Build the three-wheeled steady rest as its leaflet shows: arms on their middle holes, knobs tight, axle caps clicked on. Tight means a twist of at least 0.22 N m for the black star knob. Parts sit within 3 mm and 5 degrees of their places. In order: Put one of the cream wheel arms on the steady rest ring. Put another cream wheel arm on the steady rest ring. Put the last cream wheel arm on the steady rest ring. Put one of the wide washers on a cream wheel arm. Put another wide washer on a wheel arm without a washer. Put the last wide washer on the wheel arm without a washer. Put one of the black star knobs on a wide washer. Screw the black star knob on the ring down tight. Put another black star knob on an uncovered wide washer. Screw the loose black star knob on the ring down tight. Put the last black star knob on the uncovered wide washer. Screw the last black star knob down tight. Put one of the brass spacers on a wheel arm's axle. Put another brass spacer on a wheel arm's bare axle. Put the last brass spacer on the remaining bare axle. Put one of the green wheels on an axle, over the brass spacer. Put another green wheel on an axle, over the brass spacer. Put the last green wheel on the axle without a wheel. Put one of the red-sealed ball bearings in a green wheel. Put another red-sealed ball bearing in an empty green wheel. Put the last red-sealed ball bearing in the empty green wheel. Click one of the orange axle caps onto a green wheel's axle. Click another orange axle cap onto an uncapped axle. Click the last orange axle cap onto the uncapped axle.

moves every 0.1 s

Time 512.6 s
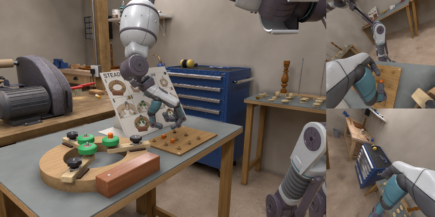C514 R633452628500600500496500600119t521486652i530630654m506630655e736448606 L503577475500600500400500493013t525466633i526418635m509446593e492424526

L520513519
L512515511
L505514505
L502510502500500500500
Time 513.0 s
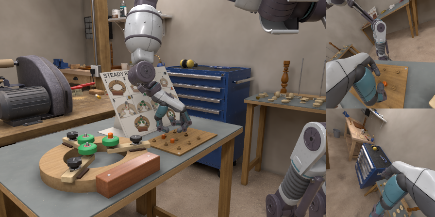C514 R632452628500600500496500600119t521486652i530630654m506630655e736448606 L507583480500600500400500495013t525466633i526418635m509446593e492425526

L500506500
hold
hold
L501500500
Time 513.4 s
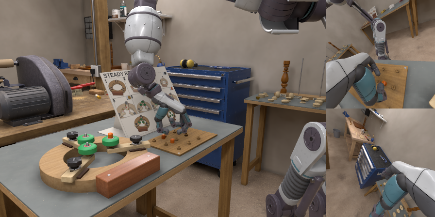C514 R633452628500600500496500600119t521486652i530630654m506630655e736448606 L507584480500600500400500495013t525466633i526418635m509446593e491426526

hold
hold
hold
hold
L500505501
